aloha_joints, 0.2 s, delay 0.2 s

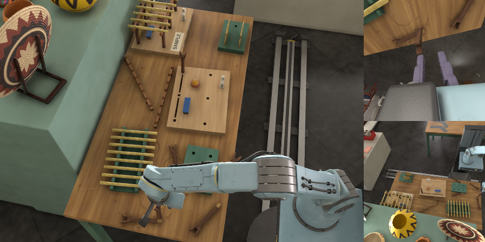R joints -30 38 -26 90 1 66 73, 596 129 192, 0 0 -100, -100 4 0, 25. Torso joints 507. Base. Camera 453 476 1294, 10 -52 -85, -98 -19 0
[-0.532, 0.668, -0.459, 1.579, 0.021, 1.147, 1.269, 0.35, 0.507, 0.000, 0.000, 0.000]

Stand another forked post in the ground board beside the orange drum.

[-0.496, 0.736, -0.452, 1.491, 0.031, 1.172, 1.265, 0.35, 0.507, 0.000, 0.000, 0.000]
